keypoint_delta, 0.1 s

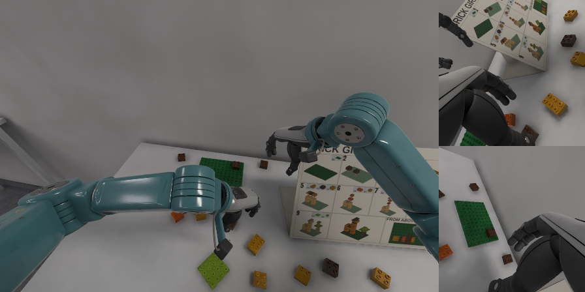R 168 354 332, -1 100 0, -41 -1 91, 62, tips 15 8 124, 21 85 126, 4 85 125. L 51 437 207, -1 100 -1, -82 -2 -57, 61, tips 15 -9 124, 21 -85 126, 4 -85 125. Base. Head 2 42. Camera 573, 0 67 74, 100 0 0

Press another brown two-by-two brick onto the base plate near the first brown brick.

R500500500498500504502500496t500500500i500500500m500500500 L494523519507501489498500514t500500500i500501500m500500500 B500500500 E500500
